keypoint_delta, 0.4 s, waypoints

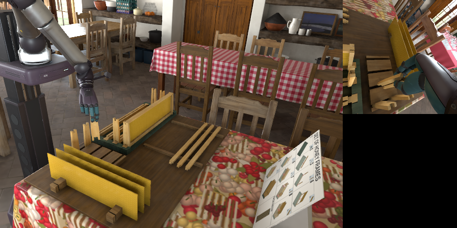R -317 568 1044, 0 100 -1, 39 -1 -92, 5, tips 14 36 124, 24 56 125, 5 55 126, -10 43 56, -22 42 51. Base. Camera 1526, 2 45 89, 100 -5 0

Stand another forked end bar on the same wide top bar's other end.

R521500550507500496484499502t502518493i498490496m500491495r500500500l500500500 B500500500
